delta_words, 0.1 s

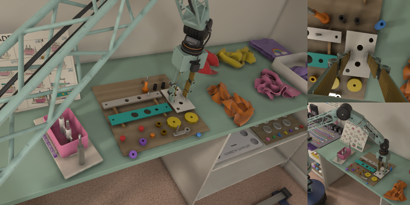R 225 731 900, 0 100 0, 90 0 44, 63. Base. Camera 780, 10 66 75, 99 -14 0

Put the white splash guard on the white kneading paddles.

R right 0 close 16 B500500500
